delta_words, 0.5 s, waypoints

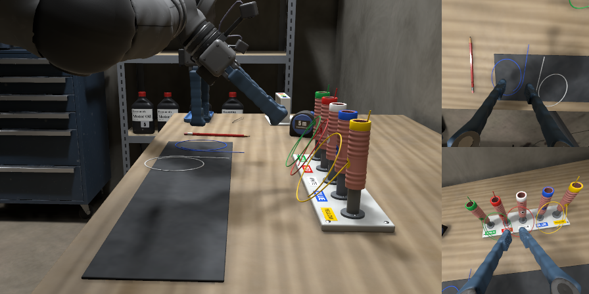R 96 141 751, 72 69 -3, -4 0 -100, 19. L -46 191 968, 0 100 1, -19 1 -98, 44. Camera 270, 0 26 97, 100 0 0

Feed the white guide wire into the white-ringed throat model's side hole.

R left 9 up 13 near 142 cw 1 tipleft 3 open 41 L left 35 down 47 near 61 cw 8 close 44
